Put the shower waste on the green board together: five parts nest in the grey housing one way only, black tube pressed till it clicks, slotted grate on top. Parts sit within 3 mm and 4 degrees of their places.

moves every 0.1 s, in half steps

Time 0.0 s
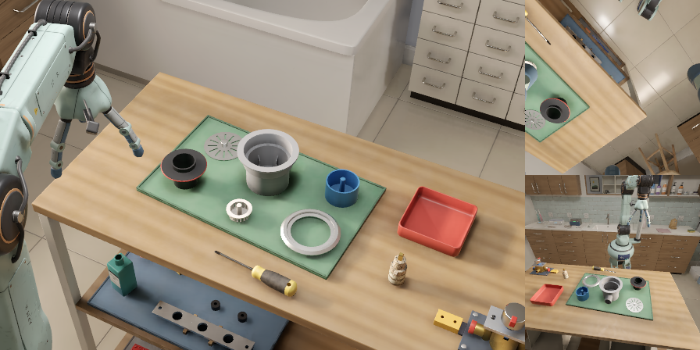C545 R427726491500600500401500514142t500418647i571541647m429541647e414673405

hold
R500494500
R500478500e500482500
R500464500e500464500
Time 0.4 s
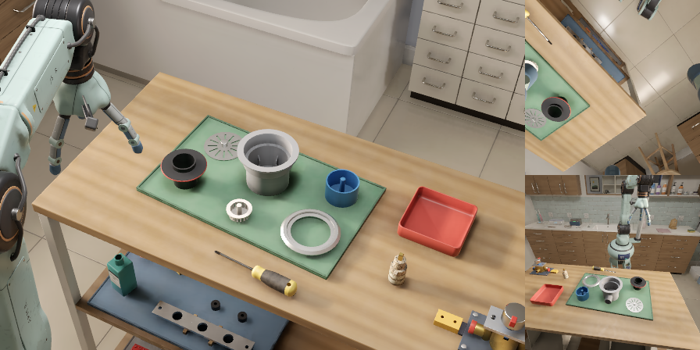C545 R427723491500600500401500514142t500418647i571541647m429541647e414672406

R500458503e500456500
R500464503e500458500
R500476500e500468500
hold
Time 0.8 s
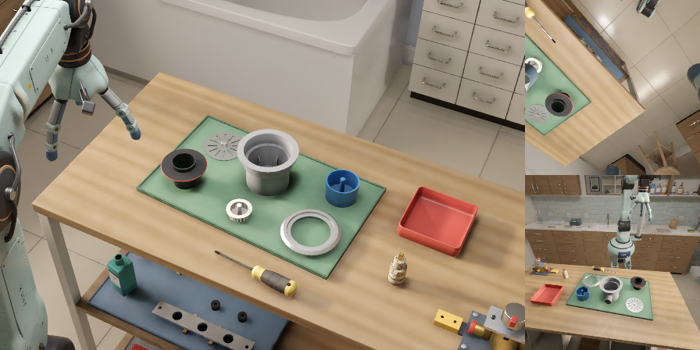C545 R427716491500600500401500514142t500418647i571541647m429541647e414663406

hold
hold
hold
R500500500
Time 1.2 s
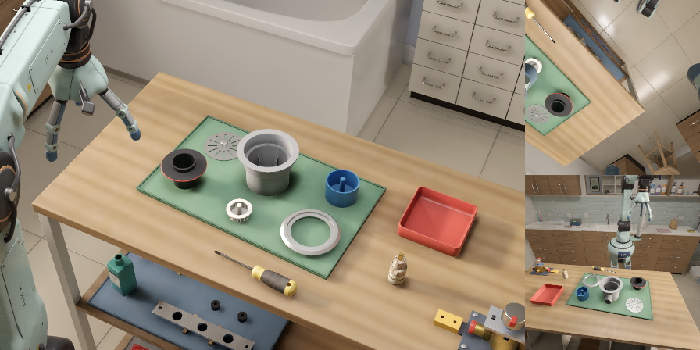C545 R427716491500600500401500514142t500418647i571541647m429541647e414663406

B502499500
B511493500
B524485500
B536477500
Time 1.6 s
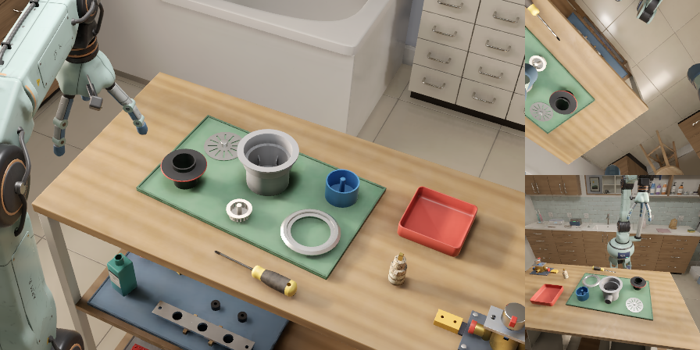C545 R432716496500600500401500514142t500418647i571541647m429541647e417663410

B543473500
B544473500
B537477500
B526483500
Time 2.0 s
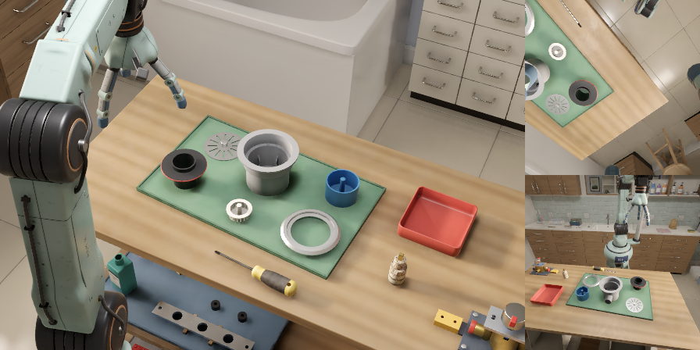C545 R447717514500600500401500514142t500418647i571541647m429541647e431663426

B512492500
hold
hold
hold
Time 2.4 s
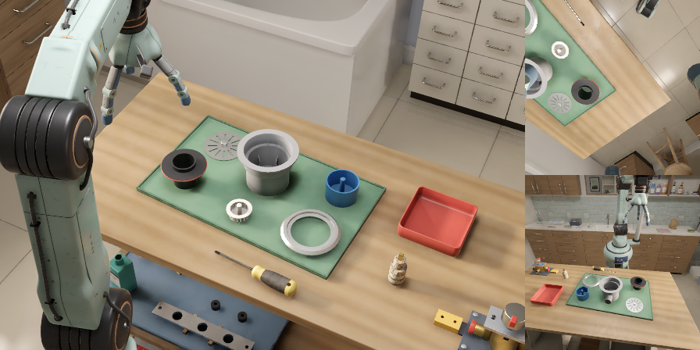C545 R447716514500600500401500514142t500418647i571541647m429541647e434663429

hold
hold
hold
hold
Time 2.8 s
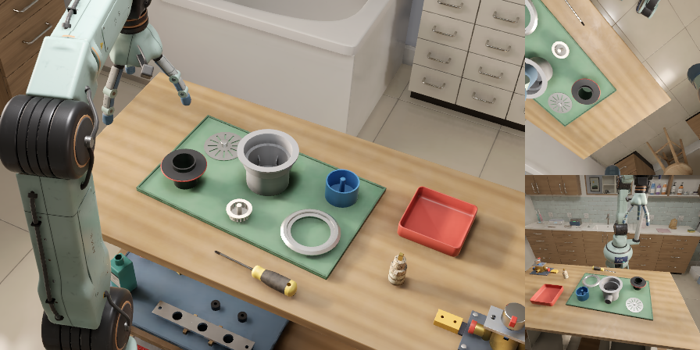C545 R447716514500600500401500514142t500418647i571541647m429541647e433663429

R520508506t500509500i492495500m508495500
R545518516t500512500i490494500m510494500
R567530522t500511500i490495500m510495500
R583536527t500508499i491495499m509495499
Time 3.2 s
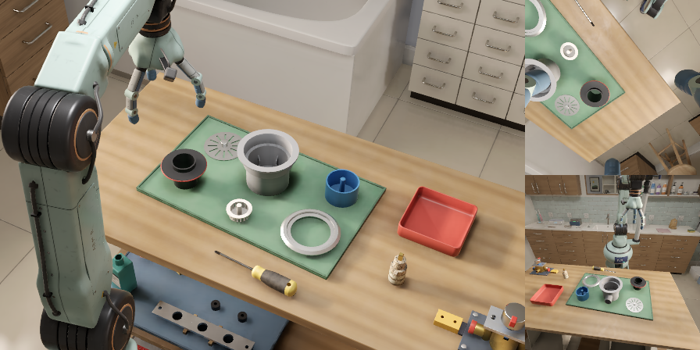C545 R458721518499600500401500514123t500430647i560535647m440535647e434664433

R588540527t500506500i491495500m509495500
R590542529t500505500i491494500m509494500
R591544530t500506500i490494500m510494500
R590544529t500507500i490494500m510494500
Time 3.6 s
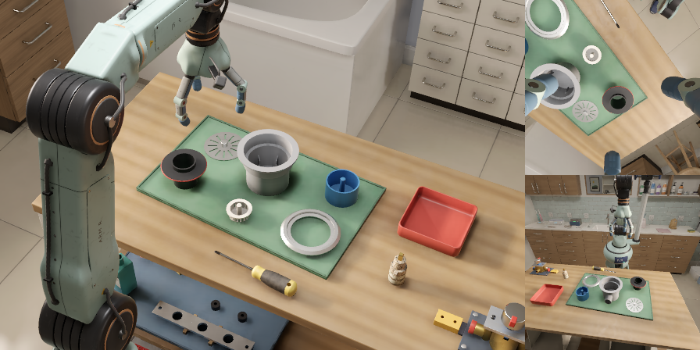C545 R478730524499600500401499514100t500438647i549528647m451528647e439666445

R588546527t500508500i490495500m510495500
R590548529t500508500i490494500m510494500
R588550530t500508500i490494500m510494500
R588550530t500508500i490494500m510494500
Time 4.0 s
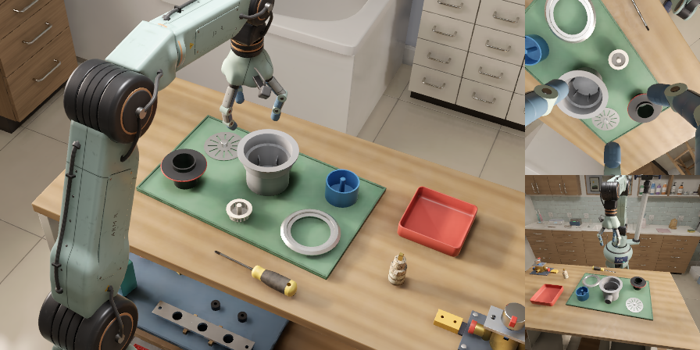C545 R497741530499600500401499514076t500448647i537521647m463521647e448671456

R587552528t500508500i489494500m511494500
R585554527t500511500i489494500m511494500
R583556527t500512500i489494500m511494500
R583558527t500512500i489494500m511494500
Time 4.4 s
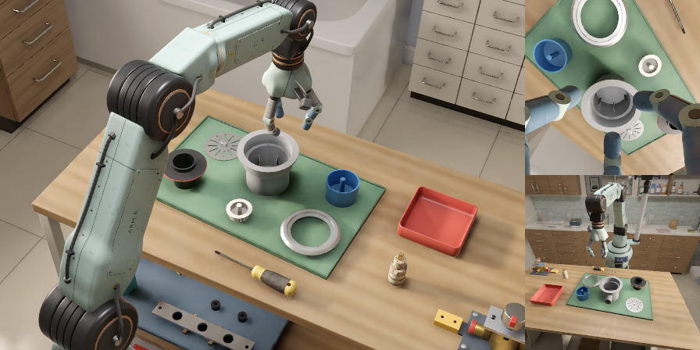C545 R516753536499600499401499514048t500461647i525514647m475514647e461680467

R580560527t500512500i495497500m505497500
R580564527t500513500i495497500m505497500
R576568525t500513500i497498500m503498500
R571572524t500504498i493496497m507496497
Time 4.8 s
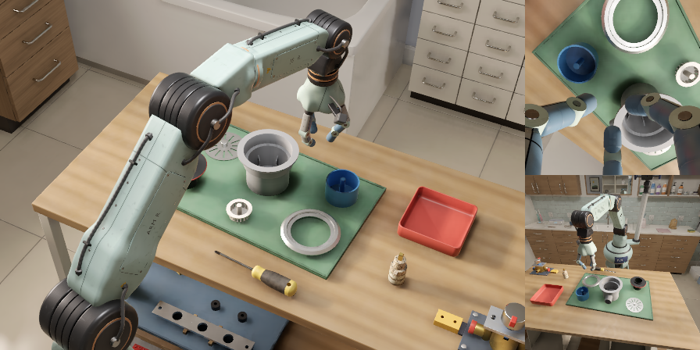C545 R533767541499600499401499514028t500476647i519511647m481511647e474693476

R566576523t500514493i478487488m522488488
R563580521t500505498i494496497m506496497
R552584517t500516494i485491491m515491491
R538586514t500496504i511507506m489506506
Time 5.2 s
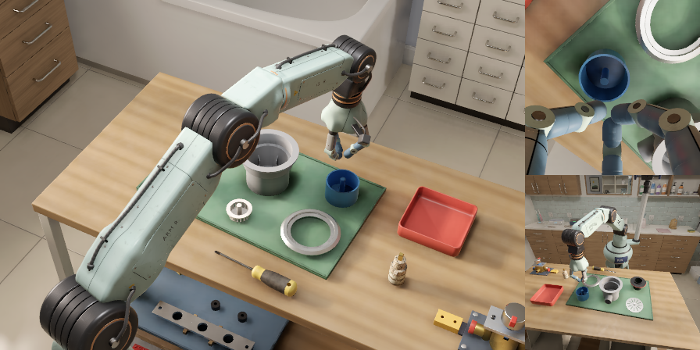C545 R545785545499600499401499514001t500488642i506502641m494502641e485709483

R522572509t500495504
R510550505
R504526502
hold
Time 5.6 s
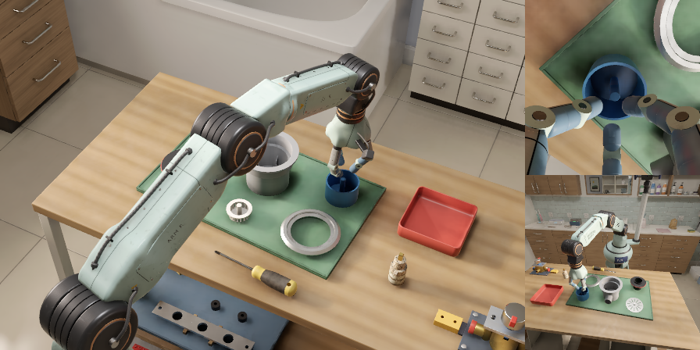C545 R548795546500600500401500514023t500480647i517510647m483509647e488716485

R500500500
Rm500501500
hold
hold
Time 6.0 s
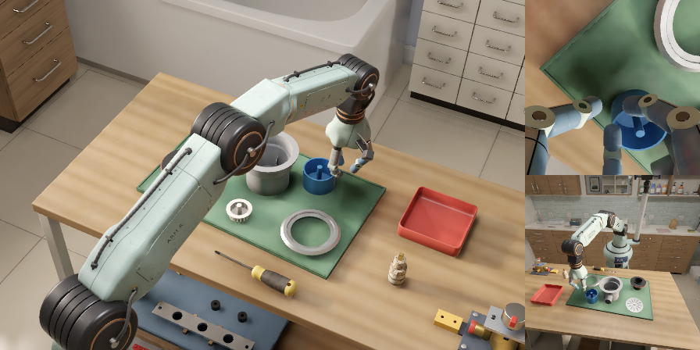C545 R547795546500600500401500514024t500480647i517510647m483510647e488716485

R483498511
R465496521
R459498527
R464504523
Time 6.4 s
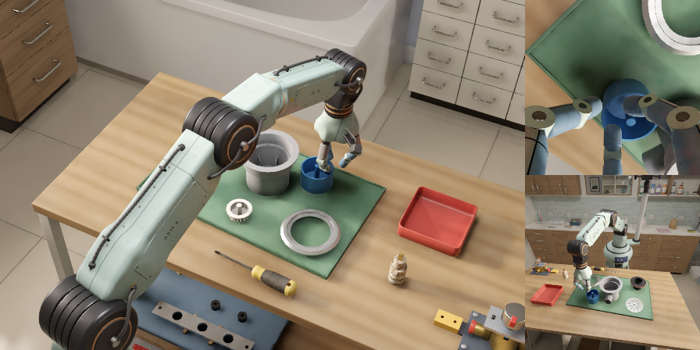C545 R541794551500600500401500514024t500480647i517510647m483510647e485714486

R480506513
hold
hold
hold
R488498508
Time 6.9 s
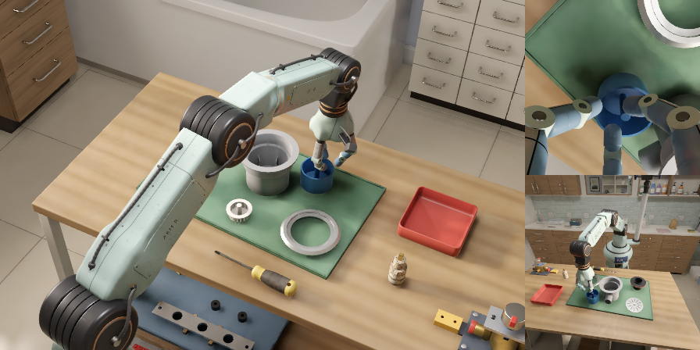C545 R539795552500600500401500514024t500480647i517510647m483510647e483714487

R478496518
R474500519
R477504516
R487502509
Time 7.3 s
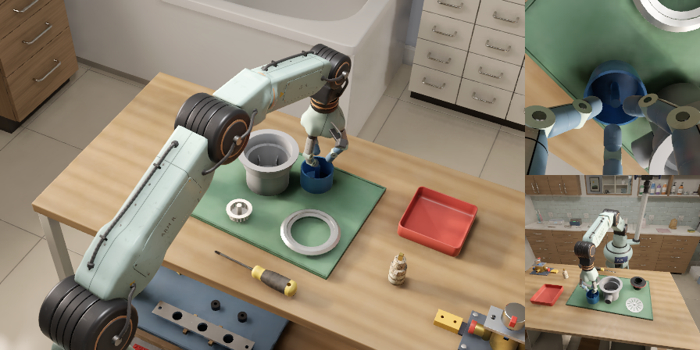C545 R534795555500600500401500514024t500480647i517510647m483510647e481714489

hold
hold
R500520500
R499538501
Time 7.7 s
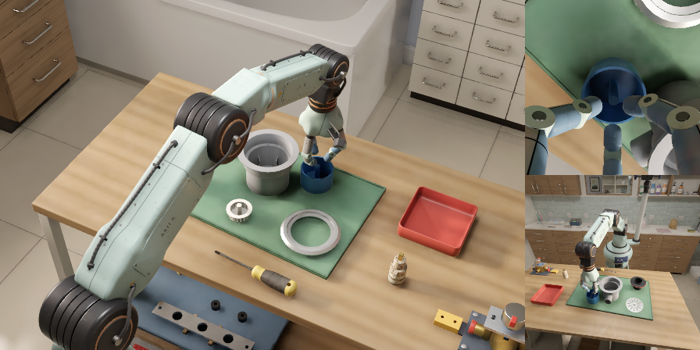C545 R534796556500600500401500514024t500480647i517510647m483510647e481714489

R499538501
R500526500
R500512500
R500504500
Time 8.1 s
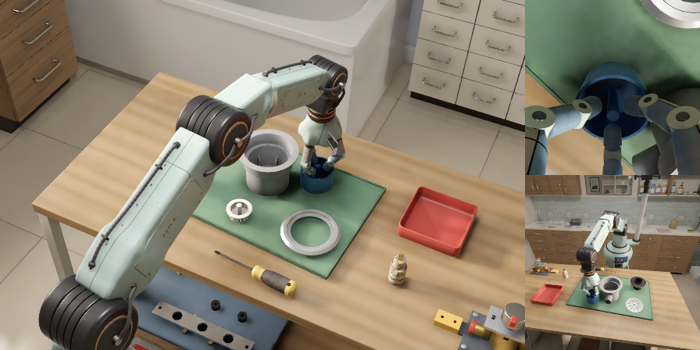C545 R533802556500600500401500514024t500480647i517510647m483510647e481716490

hold
hold
Rt500505500i495497500m505497500
hold
Rt500505500i495497500
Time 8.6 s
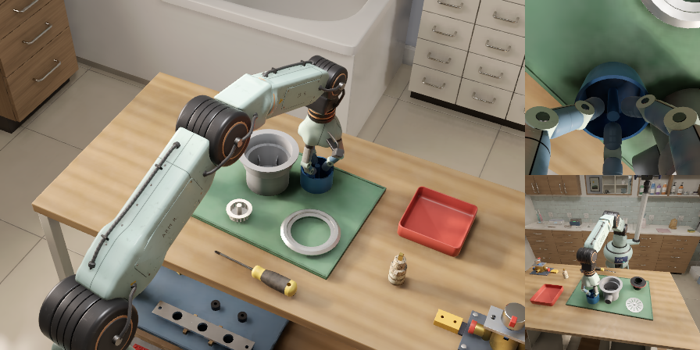C545 R533803556500600500401500514017t500484647i515508647m486508647e481716490

Rt500505500i495497500m505497500
Rt500505500i495497500m505497500
Rt500505500i499499500m505497500
Rt500500499
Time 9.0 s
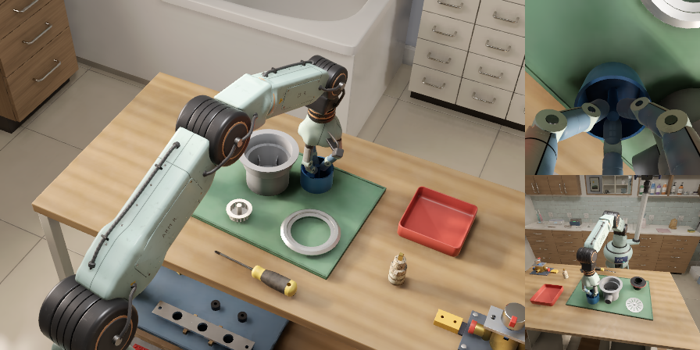C545 R533802556500600500401500514009t500487647i512507648m490506648e481716490

Rt500504498i493496497m505497497
Rt500507496i488493494m508495494
Ri489494494
R501498501
R506480500i491495495
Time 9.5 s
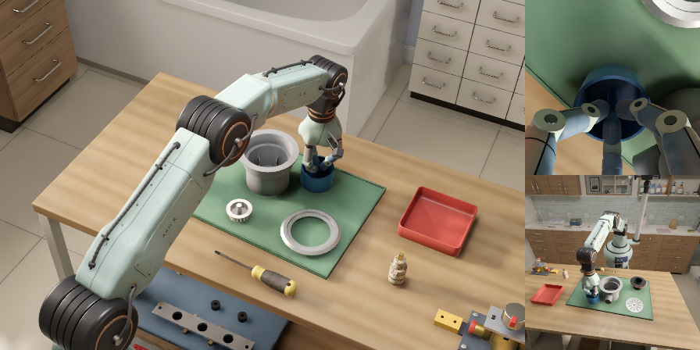C545 R534802556500600500401500514007t500488647i510506647m490505646e481716490

R511460498m508496496
R524438497
R531424498
R520412498
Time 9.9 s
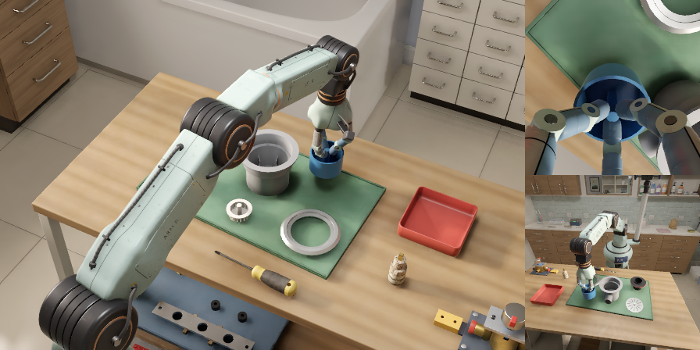C545 R539788555500600500401500514007t500488647i510506647m490505647e483716489

R499408499t500508496i490493494m510495495
R460420501i491494495m509496496
R428440505t500507497i492494495m508496496
R409464508
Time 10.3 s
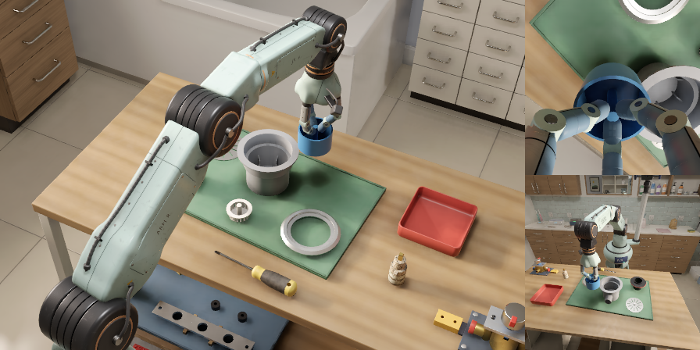C545 R528772556500600500401500514007t500488647i511506647m491505647e478707487

R403484508t500508497i490493495m509495495
R406498508t500509496i489493493m510495494
R415506506t500509495i488492492m511494493
R436512505
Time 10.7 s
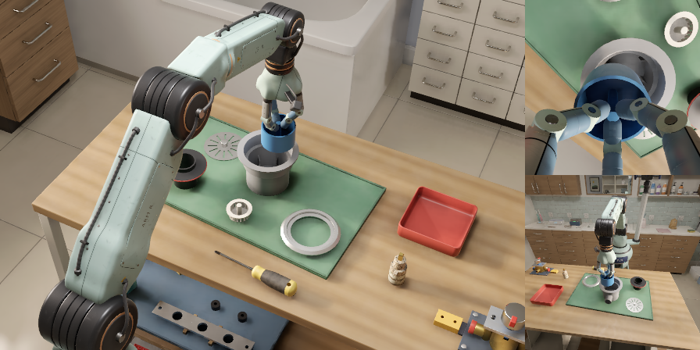C545 R509772558501600500401501514007t500488647i511506647m491505646e466696484

R457514504i488492493
R480508502t500508496i490493494m509496495
R494502500t500506497i492494495m507497496
hold
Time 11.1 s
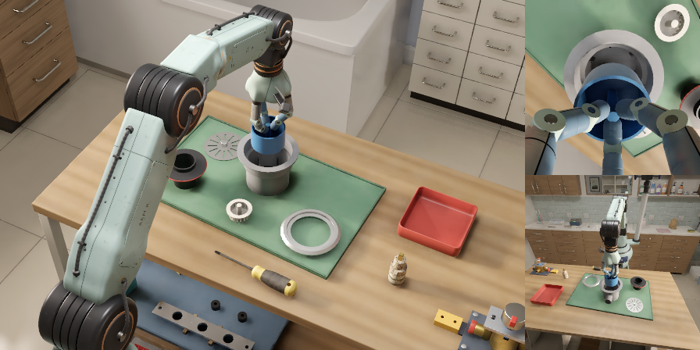C545 R505773558500600500401500514007t500488646i511506647m491506646e463694483

Ri491494495
R500504500
R500522497
R500542494
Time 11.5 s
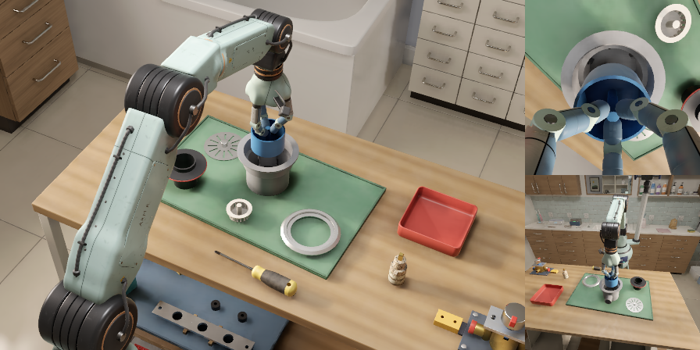C545 R505777557500600500401500514007t500488646i511506647m491506646e463694483

R502556496
R501564499
R500568500
R499568501t500508497i490493495m509495496
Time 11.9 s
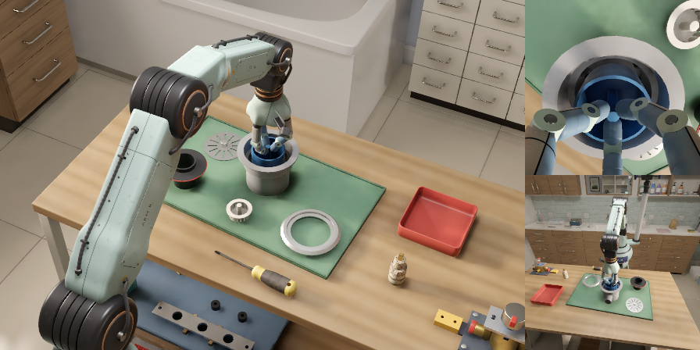C545 R505791557500600500401500514007t500488646i511506647m491506646e464697486

R500560500t500507497i491494495m507496496
R500546500i490493495m509495496
R500532500i491494495m507496496
R500520500
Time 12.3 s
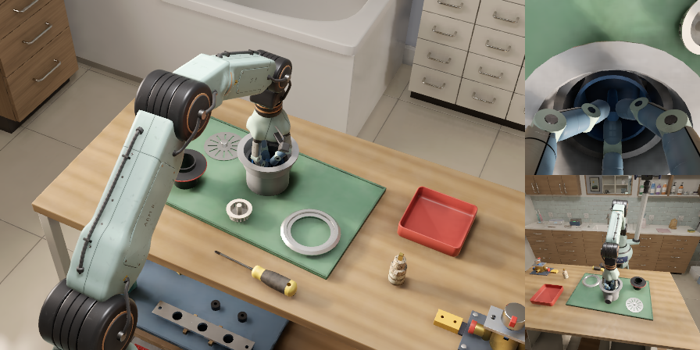C545 R505800557500600500401500514007t500488647i511506647m491505647e466701488

R500508500
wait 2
R500500500
Rt500505498i493495496m506497497
Rt500502499i498498499m502499499
